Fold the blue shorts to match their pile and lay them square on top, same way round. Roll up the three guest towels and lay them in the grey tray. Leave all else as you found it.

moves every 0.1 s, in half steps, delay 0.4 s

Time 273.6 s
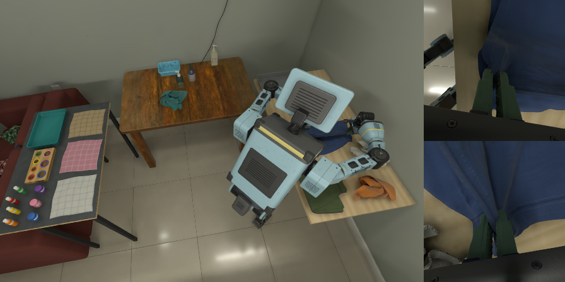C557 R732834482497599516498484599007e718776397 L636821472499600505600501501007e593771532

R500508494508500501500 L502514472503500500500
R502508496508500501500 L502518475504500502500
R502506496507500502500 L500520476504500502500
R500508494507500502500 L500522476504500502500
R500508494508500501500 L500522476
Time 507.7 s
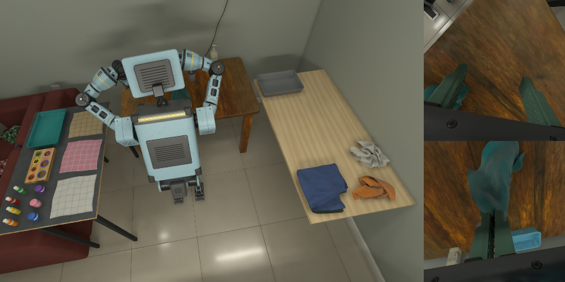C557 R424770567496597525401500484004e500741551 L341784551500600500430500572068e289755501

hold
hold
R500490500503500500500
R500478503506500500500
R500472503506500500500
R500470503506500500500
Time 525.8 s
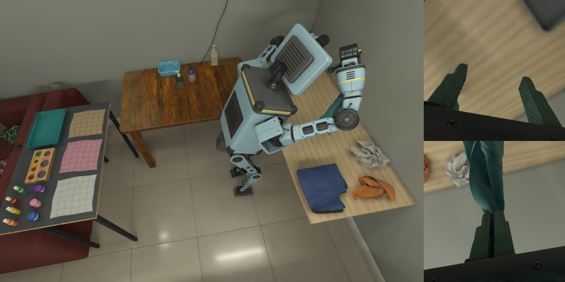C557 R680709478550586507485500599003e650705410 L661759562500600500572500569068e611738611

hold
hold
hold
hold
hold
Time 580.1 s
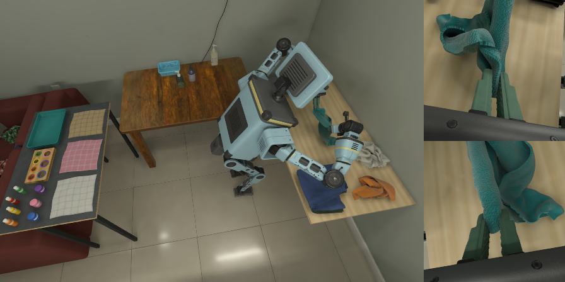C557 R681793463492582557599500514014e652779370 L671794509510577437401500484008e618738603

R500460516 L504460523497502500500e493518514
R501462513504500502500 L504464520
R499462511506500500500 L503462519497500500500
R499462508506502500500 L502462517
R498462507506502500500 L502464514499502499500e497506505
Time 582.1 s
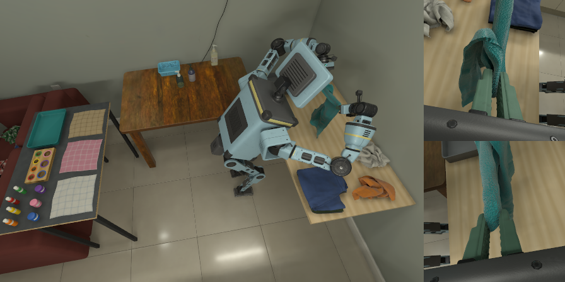C557 R680752473490569572599500514014e659764382 L674753523509569428401500487008e613742609

R500476497503500500500 L500476500e504500496
R499486499 L500484500e504500496
R500496500 Le503500497
hold
hold
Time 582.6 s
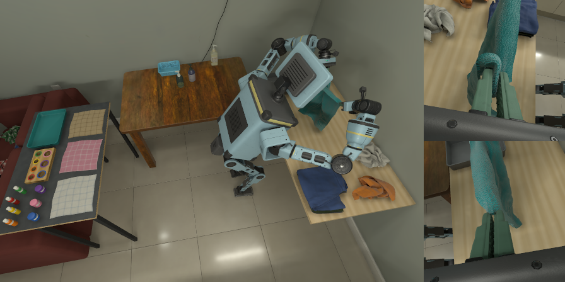C557 R681745473490567573599500513003e659761383 L674746524509567426401499487008e614741608

hold
hold
hold
hold
hold
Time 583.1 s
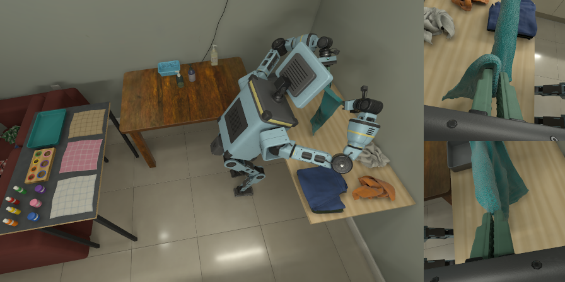C557 R681743473490567574599500513003e659760383 L674744524509567426401499487008e615741607

hold
hold
hold
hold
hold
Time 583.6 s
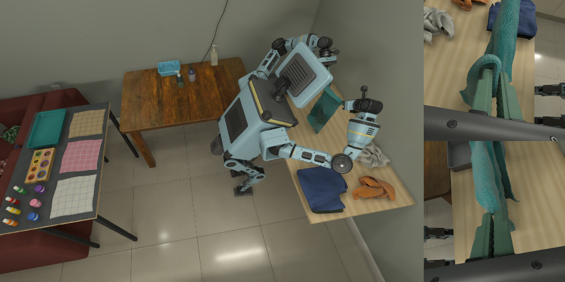C557 R681743473490567574599500513003e659760383 L674744523509567426401499487008e614741607

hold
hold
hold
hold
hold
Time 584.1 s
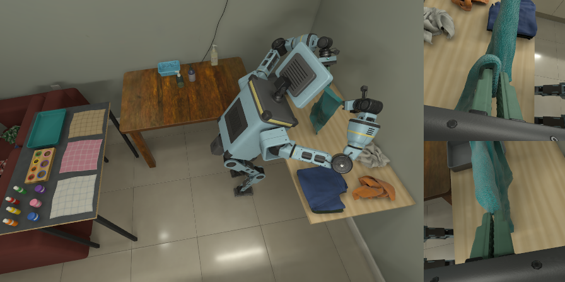C557 R681743473490567574599500513003e659760383 L674744523509567426401499487008e614741607

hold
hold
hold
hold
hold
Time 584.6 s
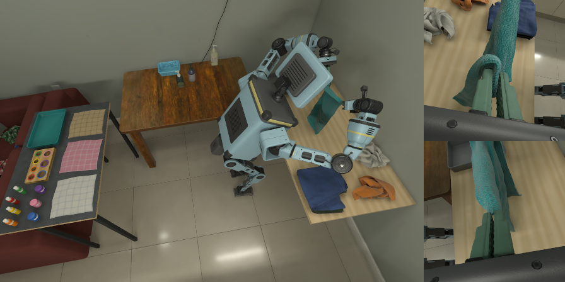C557 R681743473490567574599500513003e659760383 L674744523509567426401499487008e614741607

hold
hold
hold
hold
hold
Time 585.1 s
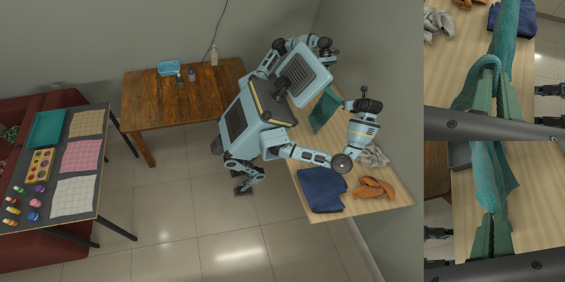C557 R681743473490567574599500513003e659760383 L674744523509567426401499487008e614741607

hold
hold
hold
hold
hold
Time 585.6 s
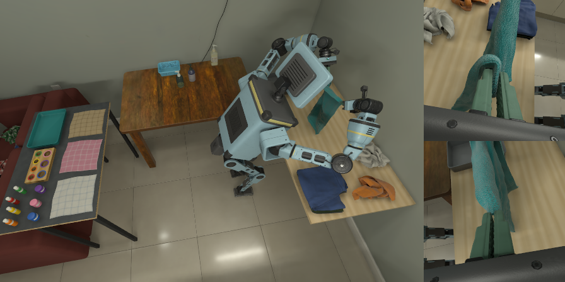C557 R681743473490567574599500513003e659760383 L674744523509567426401499487008e614741607

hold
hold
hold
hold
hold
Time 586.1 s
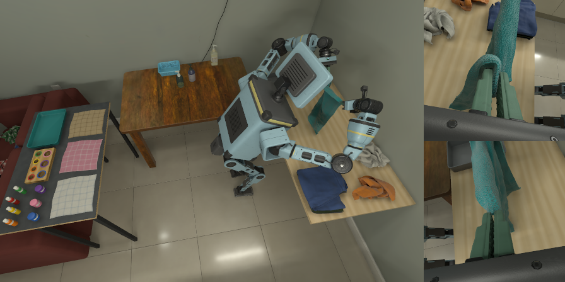C557 R681743473490567574599500513003e659760383 L674744523509567426401499487008e614741607

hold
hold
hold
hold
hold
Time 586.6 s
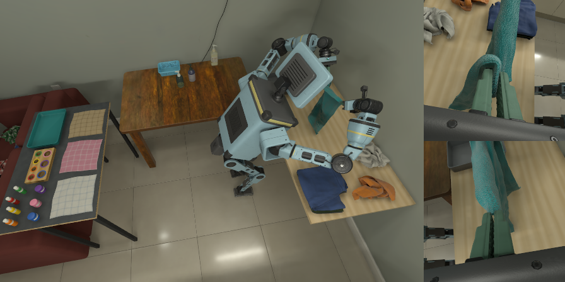C557 R681743473490567574599500513003e659760383 L674744523509567426401499487008e614741607

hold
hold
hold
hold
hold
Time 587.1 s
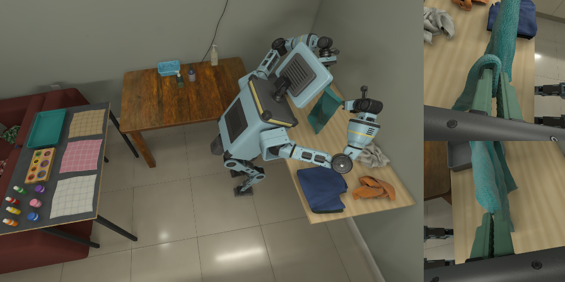C557 R681743473490567574599500513003e659760383 L674744523509567426401499487008e614741607

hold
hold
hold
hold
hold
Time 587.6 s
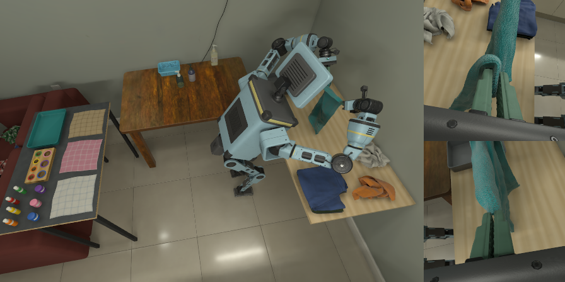C557 R681743473490567574599500513003e659760383 L674744523509567426401499487008e614741607

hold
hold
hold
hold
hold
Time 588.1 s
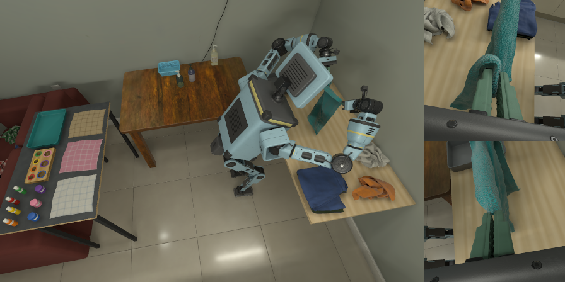C557 R681743473490567574599500513003e659760383 L674744523509567426401499487008e614741607

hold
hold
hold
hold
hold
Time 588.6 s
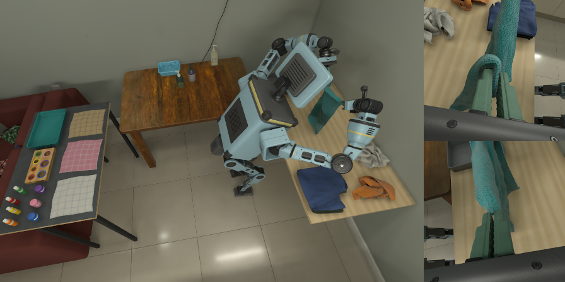C557 R681743473490567574599500513003e659760383 L674744523509567426401499487008e614741607

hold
R510492502 L510492499
R521486506 L520484501
R526484509 L527482503
R526484509 L527482503500498500500
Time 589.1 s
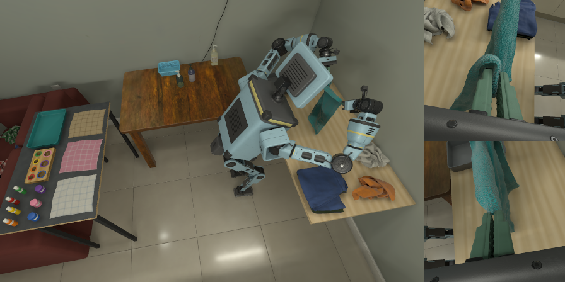C557 R681743473490567574599500513003e659760383 L674744523509567426401499487008e614741607

R528486507 L528482502
R529486506 L530482503
R532488506500498497500 L532488503
R535490506e506482524 L535490504
R541492507500500500500e503482521 L539492505
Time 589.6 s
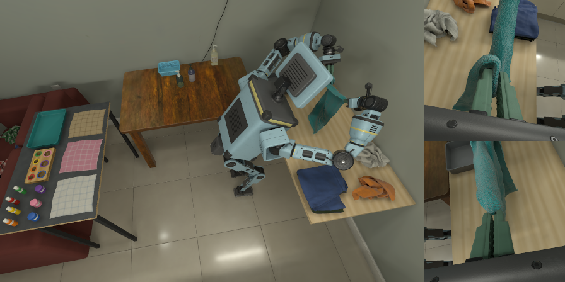C557 R686740474490567574599501513003e661757388 L679741524510567426401499487008e618740604

R545492506 L545492506
R551494506 L551494506e532506464
R552500507 L552500507e535510458
R541496507 L541498507
R524498503 L524498503
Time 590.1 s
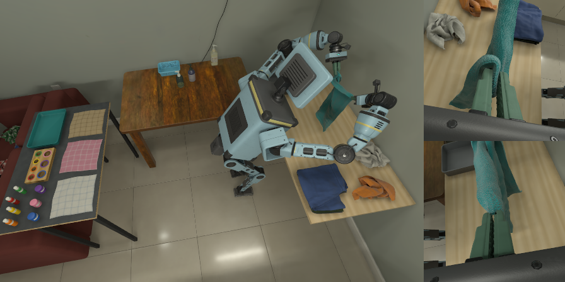C557 R695737476489567574599500514003e663753394 L688737525510567426401499486008e623738597

R503510500 L501510499
R483524499 L485524498
R472538495 L473538497
R466548495 L465546496
R465548496 L463546495
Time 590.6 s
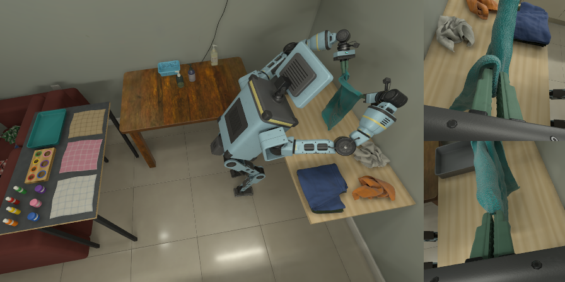C557 R707736478489567574599500514003e664749403 L700736527510567426401499486008e631738588

R466542495 L466542495
R468540494 L469542495500500500500
R469542495 L470542497
R469544495e488526465 L468544497e474514531
R469544495 L468542497e474512528
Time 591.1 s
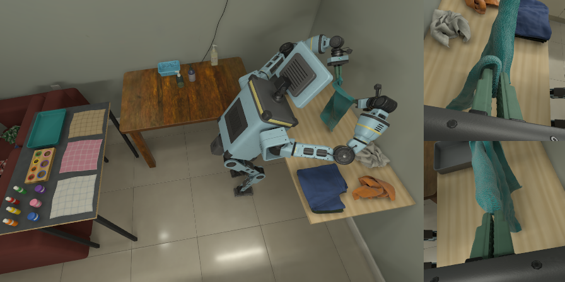C557 R699746477490567574599499514003e664759393 L693746525510567426401500486008e626744598

R468544497 L466542495e478522527
R468544497 L468544497e481524524
R469544495 L470544497e482520522
R469544495 L470544497e479518521
R470544497 L469544495
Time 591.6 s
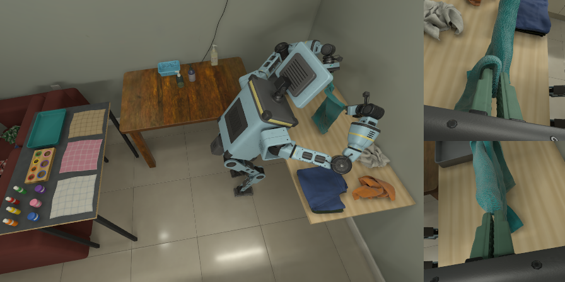C557 R691758475490567574599500514003e661767384 L684758524510567426401500486008e620750607

R472546495 L469544495
R472546495 L470546497
R472546495 L470548497
R472546495 L470546497
R470546497 L470544497
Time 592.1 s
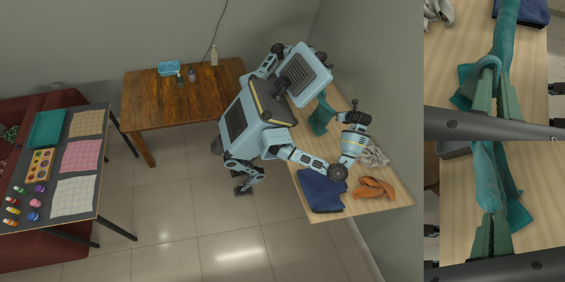C557 R681772474490567574599500514003e655776375 L674772523510567426401500486008e613756614

R472546495 L473544497
R475546496 L475546496
R476546497 L476546497e482508510
R476544497 L476546497e485510510
R478544496 L476544497
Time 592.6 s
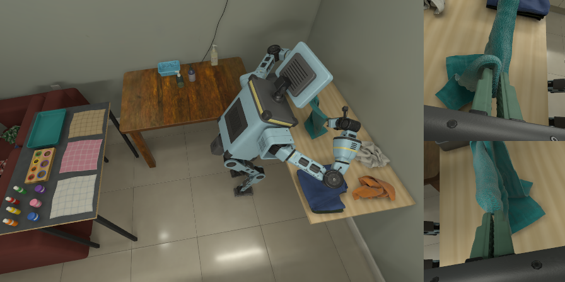C557 R674783473490567574599500514003e651781369 L667783522510567426401500486008e609761617

R480544496 L479544497
R480546499 L479544497
R480544499 L482544497
R482544497 L482544497
R483544496e482504486 L482542497
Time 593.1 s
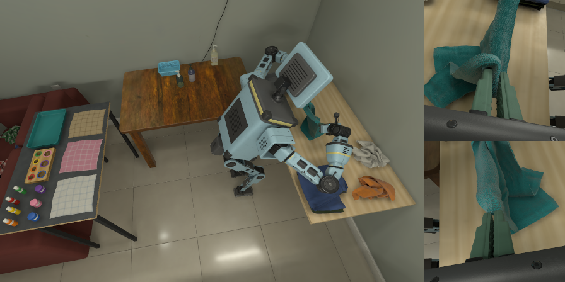C557 R667796472490566574599500514003e646787364 L660796521510567426401500486008e605765620

R485542498e485504489 L485540498
R487540498499500499500 L486542499
R489540499 L489540499
R490538498 L492538499
R493538498 L492538499
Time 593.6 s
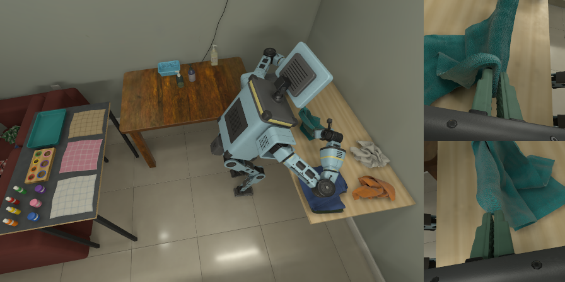C557 R662808471489566574599500514003e641790360 L655808520510567426401500486008e602770622

R493538498 L492538499
R494536500 L494536500e501506499
R496534498 L496534498
R496532498 L497532500
R497532500 L496532501
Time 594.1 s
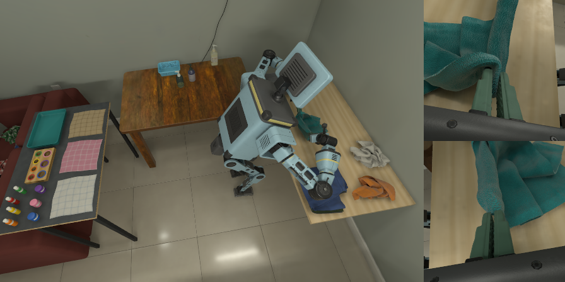C557 R659819471490567574599499514003e637794359 L652819520510567426401500486008e601774623

R497530500 L497530500
R497526500 L497528500
R499516499
R500506500 L500504500
hold
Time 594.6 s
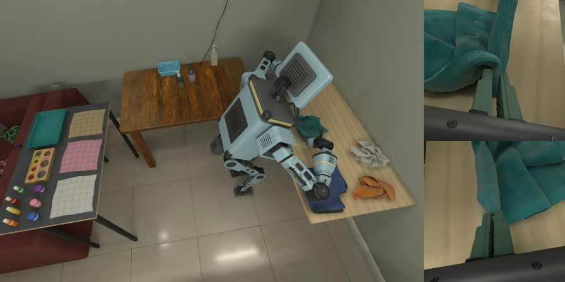C557 R657829471490567574599500514003e635798358 L650829520510567426401500486008e601778622

R500500500
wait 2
R500500500500500500540 L500500500500500500540
R500500500500500500540 L500500500500500500540
R500500500500500500539 L500500500500500500534
hold
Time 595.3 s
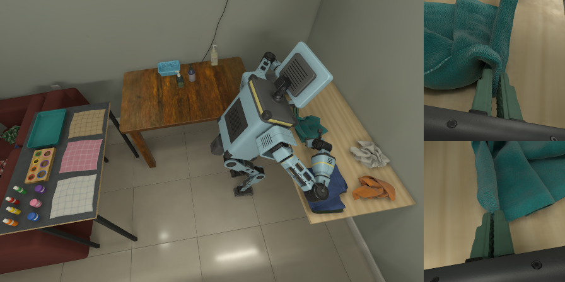C557 R657832471490567574599500514003e634799358 L650832520510567426401500486008e602779622

hold
hold
hold
hold
hold
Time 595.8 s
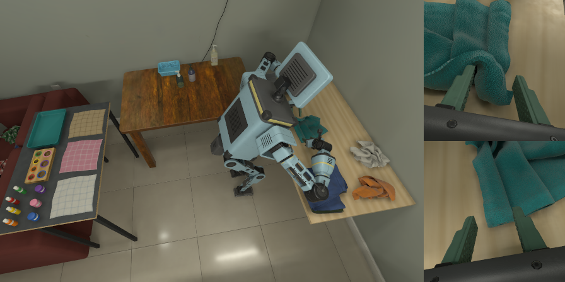C557 R657832471490567574599499514050e634799358 L650832520510567426401500486050e602779622

hold
hold
hold
hold
hold
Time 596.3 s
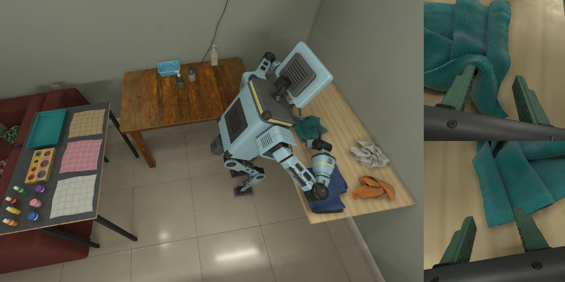C557 R657832471490567574599499514050e634799358 L650832520510567426401500486050e602779622

R502492490499500501500 L499492508501500499500
R504484480497500500500 L499482520503500500500
R506482476496500498500 L498478525503500500500
R507482478 L500478524503502500500
R508482479496500501500 L501478526504502502500
R508482479496500501500 L504478526506500500500
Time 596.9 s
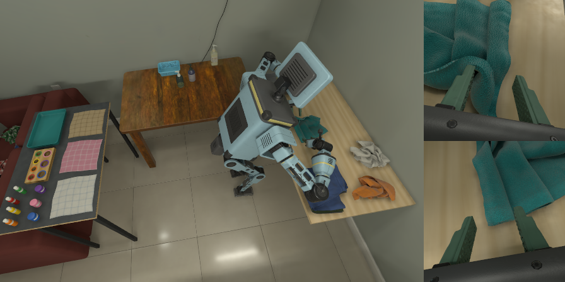C557 R658831469490567573599500514050e634798358 L650831521511567427401500486050e601778622

R509480486494500500500 L506480524504500499500
R510482494494500500500 L507480520506500500500
R514484498492500499500 L513480521508500501500
R521484503489500499500 L519480521511500501500
R528484507489500499500 L527482522513500502500
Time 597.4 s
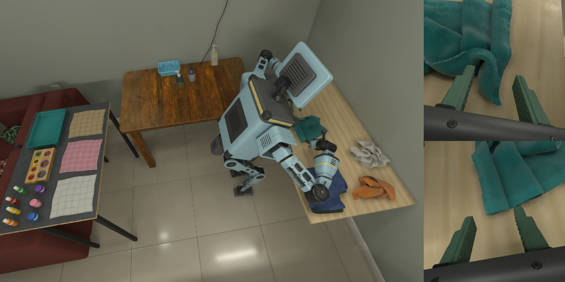C557 R660826463490570571599500514050e632794355 L650825528510570429401500486050e596776625

R535484509489500499500 L534480523513500502500
R542484511487500498500 L540480524513500502500e528478489
R546484513487500498500e542488535 L547482523511500501500e529478488
R550486514487500498500 L548484521513500502500
R551486516489500496500 L550486520513500502500
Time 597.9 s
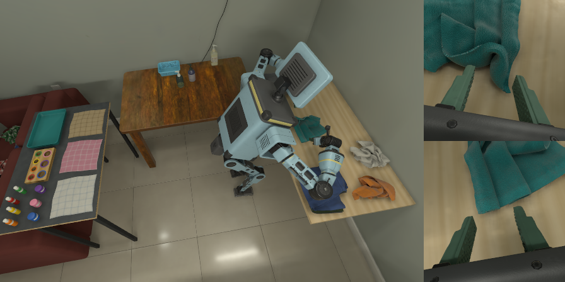C557 R666821464490577563599501514050e640792360 L656819535509577437401500487050e597772624

R549494516487500498500 L548494519513498502500
R547494517487502498500 L547492514513498499500
R543498518487506498500 L542496511514500501500
R539500517486508499500 L539498508513500502500
R536504519487510501500 L537500505513500502500
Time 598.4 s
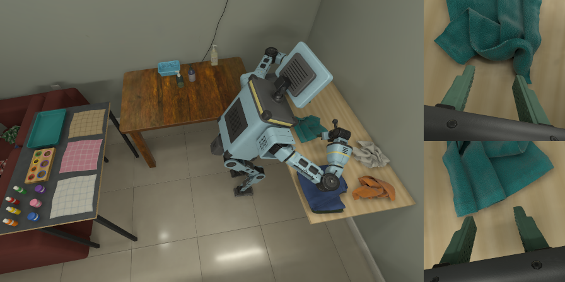C557 R678818468492583555599500515050e649790369 L668815540507583445401500487050e605768621

R534506523489512499500 L534502502511500501500
R532506525489512499500 L533504501511500501500e530482476
R530508525489512499500 L531504499511500501500e531482475
R528510526489512499500 L530502498511500501500
R525514526489510499500 L529504496511500501500
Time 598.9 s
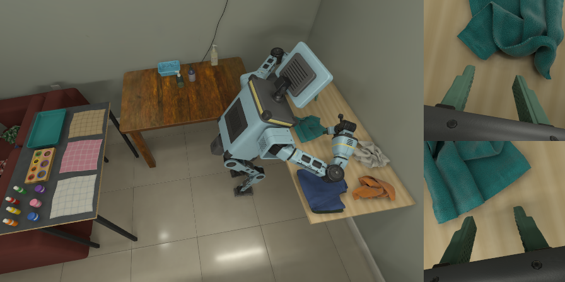C557 R691818474496590543600501507050e659787383 L680814542506590457401500486050e616765614

R524510527490510498500 L527502495511500501500
R522512525492510499500 L524504494511498501500
R521512527492508499500 L524504494508498501500
R520514525492508499500 L523504493508500501500
R517514522492508499500e509490532 L520504493508500501500
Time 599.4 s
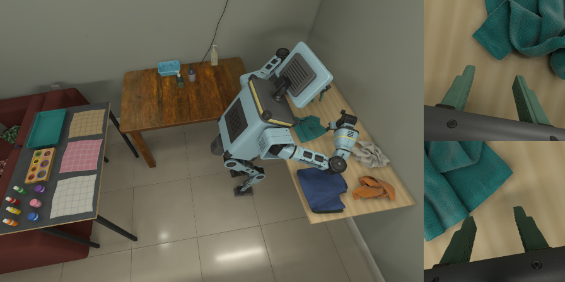C557 R697820480500594534600501497050e664785392 L688815542505594466401500487050e623762608

R514512519494506500500 L516504491506500500500
R508506512497504500500 L509502495503500500500
hold
hold
L500500500
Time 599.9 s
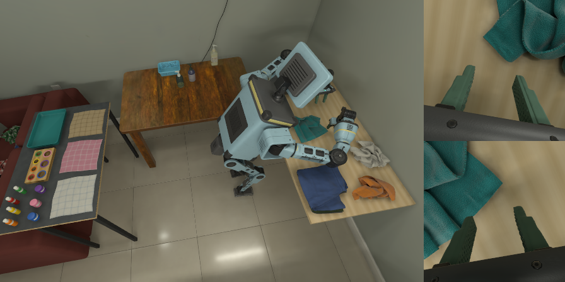C557 R703824487502596526599500489050e667784403 L694816540504596473401501486050e629760601

R500500500 L501502499
R500502506503498500500 L500506494503504500500
R499504508506494500500 L501510489503508500500
R499504511508492501500 L501514486503510500500
R499504511508492501500 L502514485503512500500
R498506513510492499500 L502516485506512500500
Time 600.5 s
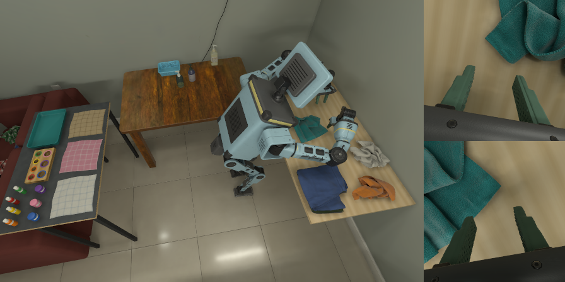C557 R703825488503597526599500488050e668783405 L695817539504597474401501486050e631760599

R498508513510492499500 L502516485506512500500
R498510513510492499500 L502518485504514499500
R498510515510490499500 L501518483504514499500
R498510515513490499500 L501520483506514500500
R496510514513490499500 L502520485506516500500
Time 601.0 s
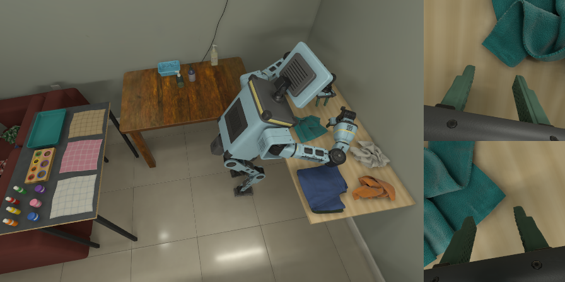C557 R703826491501594534600501496050e667786405 L695821535501598478400501497050e634761596

R498512513511490501500 L502522485506516500500
R499512514513488499500 L501522486506516500497
R498516515513488499500 L502522487504516499500e511504482
R496516514513490499500 L502522487504516499500e510504484
R495516512514488501500 L501522489504516499500e511506482
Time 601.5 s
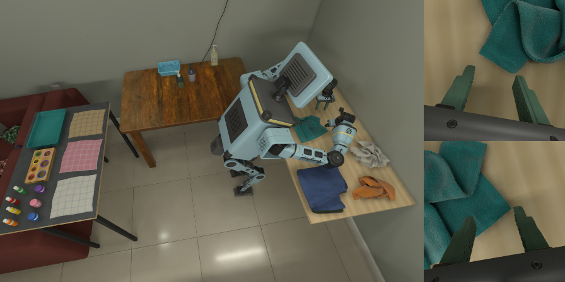C557 R702829495497590544600501505050e666791404 L696826531499598483401501511050e638763591

R498516513515488502500 L501522489503514500500
R498518513514488504500 L504522489503512500500
R496520514513490502500 L502524490503512500500
R498518513513490502500 L503520492501512499500
R498520510513488502500 L502522493501512499500
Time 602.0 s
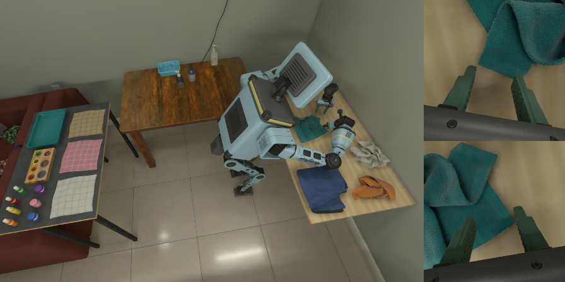C557 R701833499491584554599500516050e665796404 L696832527497599487404500526047e641765586

R498522510511490504500 L500522494501512499500
R498520507511490504500 L502520496501510499500
R498518504510492502500 L501520499503508500500
R499520501 L500522500
R499520501503498500500 L500520500500502500500
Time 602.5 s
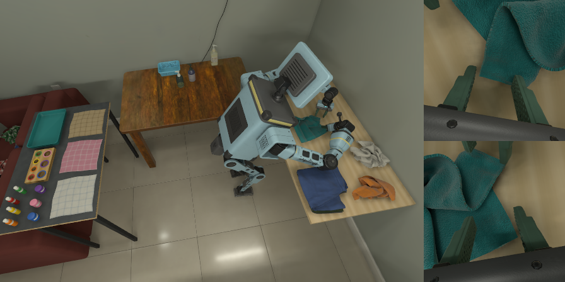C557 R701838502483576563596500527050e663802406 L697839525496599490407500538047e643769582

R500518503 L500518500
R500518500501500501500 L500518500
R500518500 L500516500
R500510500 L500510500
R500502500
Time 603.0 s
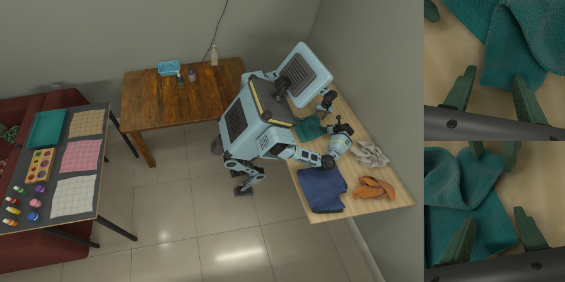C557 R700844503478571567595500531050e661807408 L697845525495599491409500542047e644772580

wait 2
R500502500
R500504500 L501502501
R500506503 L501506501
R500506503 L501506501
R499506501 L501506501
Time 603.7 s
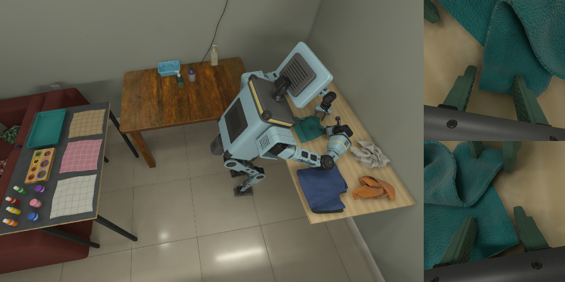C557 R700846503478571567595500531050e661808409 L697847525496599491409500542047e644774580

R499506501 L501506501
R500508503 L500506503
L500506503
hold
L501506501
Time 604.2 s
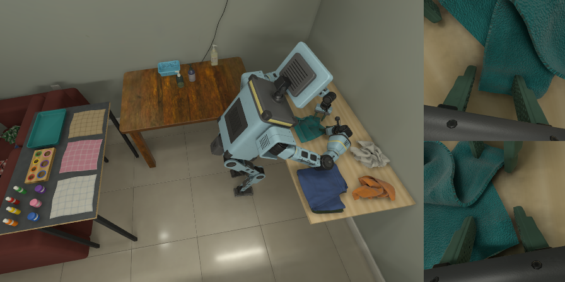C557 R700848504478571567595500531050e661809409 L697848525496599491409500542047e644774580

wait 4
R500506500500500500496 L500508503500500500496
hold
R501506501499500499493 L501506501501500499495
R501506501
L503506500499500499497
